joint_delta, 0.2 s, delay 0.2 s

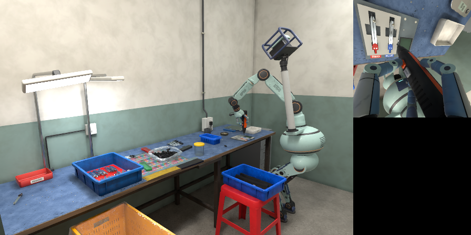R joints -30 27 103 -28 69 155, 364 122 160, -16 -51 -84, -25 -81 53, 44, tips 0 -32 146, 25 14 146, -25 14 146. Torso joints 186. Base. Camera -811 2047 622, 73 -66 -18, -67 -74 -3

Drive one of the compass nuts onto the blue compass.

R463504514509500537485t500500500i491500497m509499497 B500500500
